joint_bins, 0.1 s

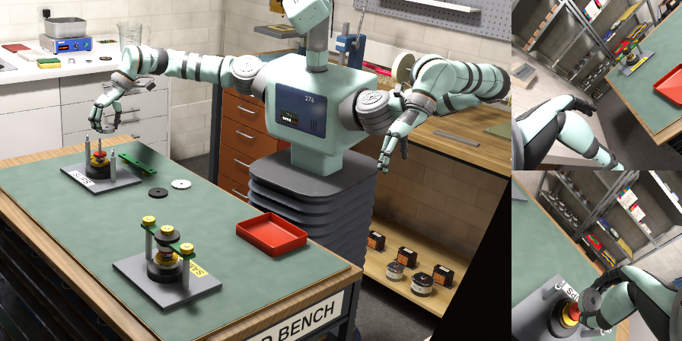R joints 67 79 -41 106 94 -94 79, 552 -326 170, 2 -1 -100, 99 -13 2, 37, tips 12 14 105, 20 63 106, 5 64 105. L joints 71 126 -49 111 133 -74 33, 397 459 282, 0 0 -100, -100 0 0, 81, tips 13 10 103, 18 -89 104, 3 -90 105. Torso joints 241. Camera 1547 996 767, -72 -57 -40, -64 76 7

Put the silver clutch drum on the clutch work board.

133 127 124 142 131 119 147 68 128 128 128 128 128 128 128 128 128 128 128 128 128 128 128 128 255 128 128 128 128 128 128 128 128 128 128
